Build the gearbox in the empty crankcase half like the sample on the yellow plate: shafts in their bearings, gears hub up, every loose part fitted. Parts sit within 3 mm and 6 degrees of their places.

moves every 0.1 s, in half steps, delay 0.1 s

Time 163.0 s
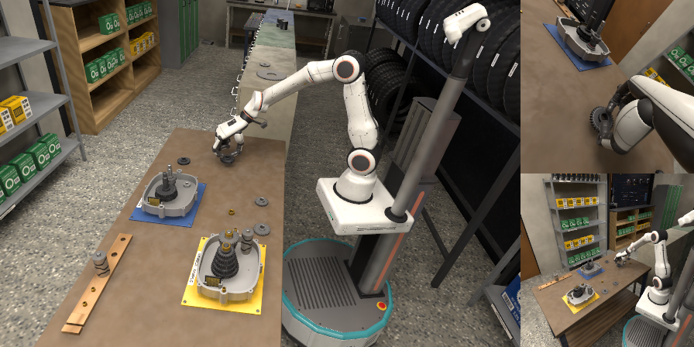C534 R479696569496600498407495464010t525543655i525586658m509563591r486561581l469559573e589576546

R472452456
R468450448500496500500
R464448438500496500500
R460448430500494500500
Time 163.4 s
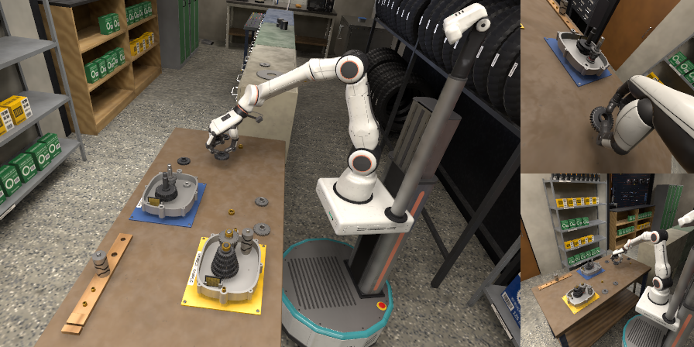C534 R472686558496600499408496461011t525543655i525585658m509564589r485561580l469559573e589575542

R456446426498494502500
R452446422498494502500
R452450420500494500500
R450454418500494500500
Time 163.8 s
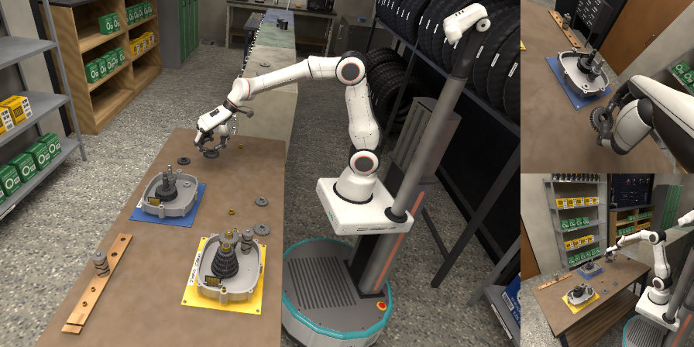C534 R461675542496600498410496457011t525543655i525585658m509564589r485561580l469559573e586576538

R448456416498494502500
R448460416498494502500
R448462416498494502500
R448468414498494502500
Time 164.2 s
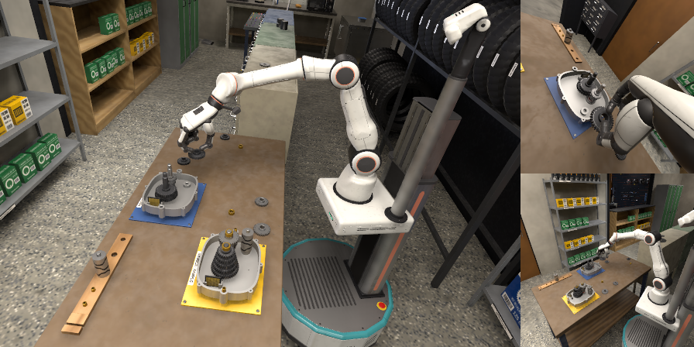C534 R449666523497600498412497453011t525543655i525585658m509564589r485561580l469559573e578580534

R446474412500494504500
R443484410500494504500
R443492410498494502500
R452508424498494502500
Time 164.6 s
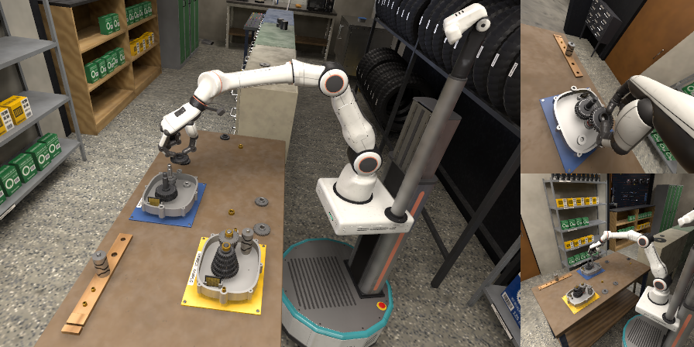C534 R436662503497600498414497449011t525543655i525585658m509564589r485561580l469559573e566587528

R462516438498494504500
R480512466
hold
R502496504
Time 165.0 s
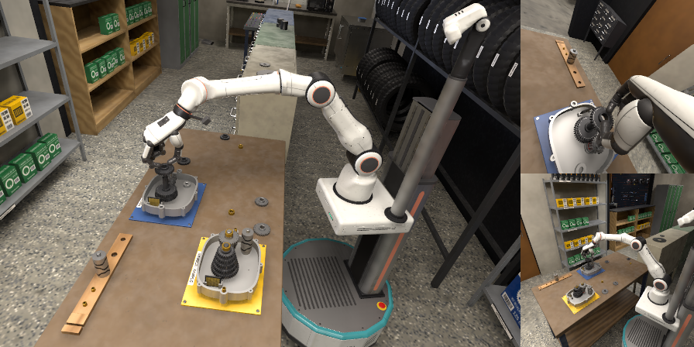C534 R429665492497600498416496446011t525543655i525585658m509564589r485561580l469559573e560592525

hold
hold
hold
hold
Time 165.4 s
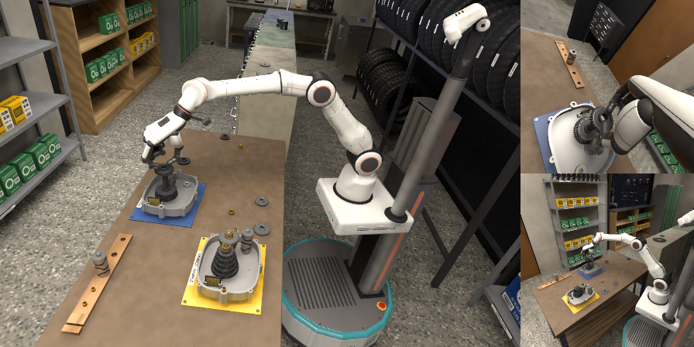C534 R429665492496600498416495446011t525543655i525585658m509564589r485561580l469559573e561592525

hold
R502496504
hold
hold
R502496502
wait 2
R502504502498500496500
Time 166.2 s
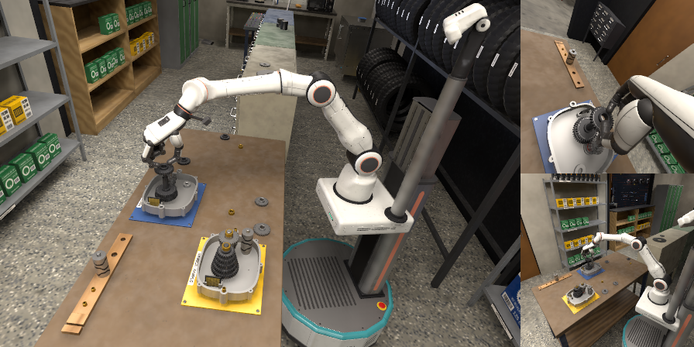C534 R429665492496600498416495446011t525543655i525585658m509564589r485561580l469559573e561592525

R502512504496500494500
R502514504
R502512504
R504516502
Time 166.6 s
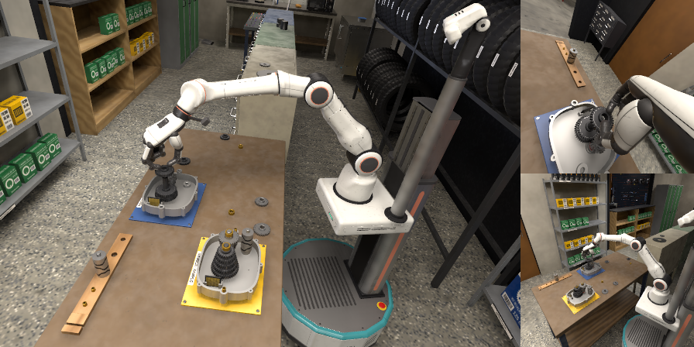C534 R429668493498600496416496446011t525543655i525585658m509564589r485561580l469559573e559593526

R502522502
R502530500
R502536500
R502538500
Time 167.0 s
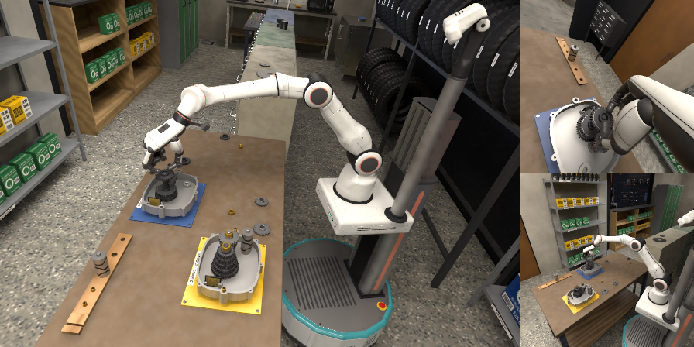C534 R429674493498600496416496446011t525543655i525585658m509564589r485561580l469559573e558594525

R502534502
R502528502
R502524502
R502518500
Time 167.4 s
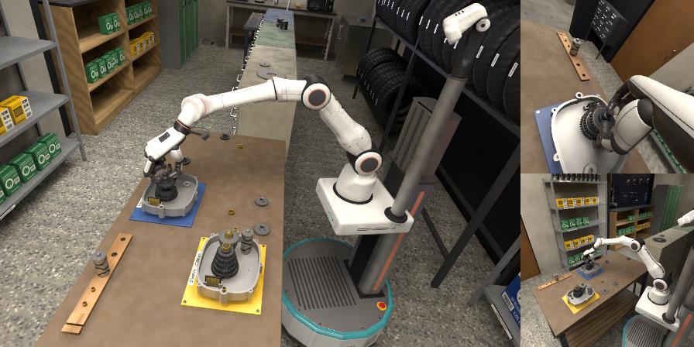C534 R429682493498600496416496446011t525543655i525585658m509564589r485561580l469559573e557596525

R502512502
R502504502
hold
hold
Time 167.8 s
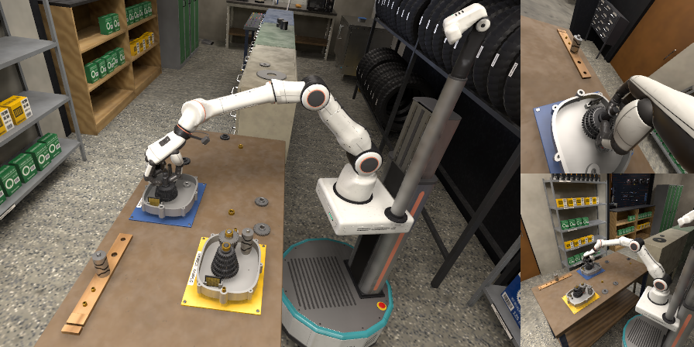C534 R429685493498600496416496446011t525543655i525585658m509564589r485561580l469559573e557596525

Rt501508497i502491496
Rt500501500i500499500
R502496500t500499500i500501500
R502494500t500498500i500502500
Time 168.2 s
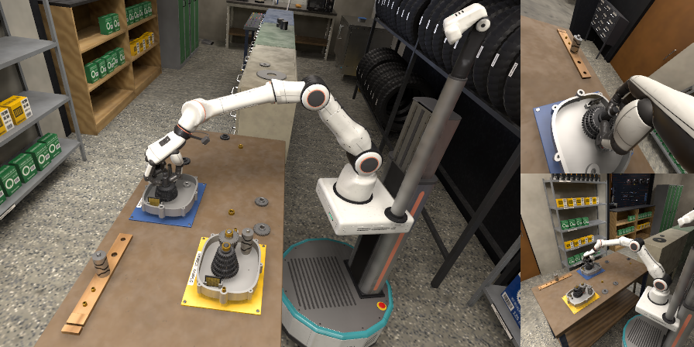C534 R429685493498600496416496446011t525543656i525585658m509564589r485561580l469559573e557596525

R502484500t500497500i500503500
R502474502t500495500i499508500m500499505r500499502l501498503
R502458502t499493500i498510499m500498510r500500505l500498503
R504446502t499496499m500497511r500499506l501497508
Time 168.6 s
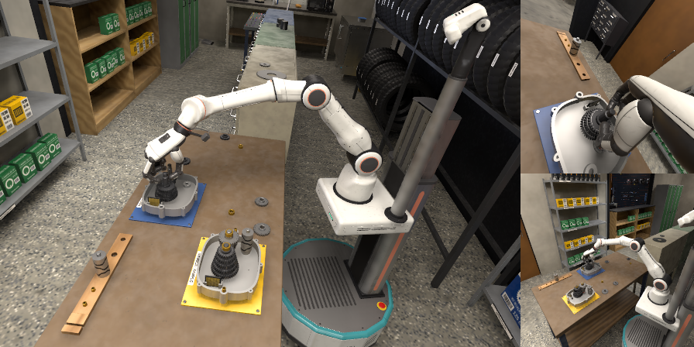C534 R429679493498600496416496446020t525537655i524593657m510563595r485560583l469558575e558595525

R518434504500498500500t499499499i499503499m499500508r500499504
R536436508500494500500m499500506r501496506l501500504
R566462514500488500500t500501500r500497505l501500502
R592492517500482498500r500498505l500500503
